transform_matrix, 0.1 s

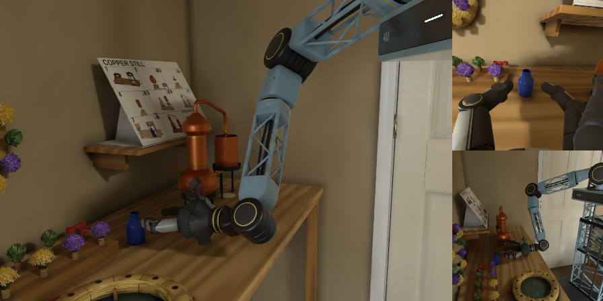R 667 -237 885, 91 -39 -13, -40 -92 0, 56, tips 0 -41 176, 30 125 157, 0 38 178, -30 122 159. Camera 366 659 1227, 13 -97 -18, -99 -13 -2
matrix: 0.125 -0.397 0.909 0.667 -0.051 -0.918 -0.394 -0.237 0.991 0.003 -0.135 0.885; gripper: 0.056; thumb: 0.000 -0.041 0.176; index: 0.030 0.125 0.157; middle: 0.000 0.038 0.178; ring: -0.030 0.122 0.159

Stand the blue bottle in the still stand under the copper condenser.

matrix: 0.127 -0.397 0.909 0.696 -0.051 -0.918 -0.393 -0.247 0.991 0.003 -0.137 0.880; gripper: 0.047; thumb: 0.000 -0.036 0.176; middle: 0.000 0.033 0.178; ring: -0.030 0.125 0.157
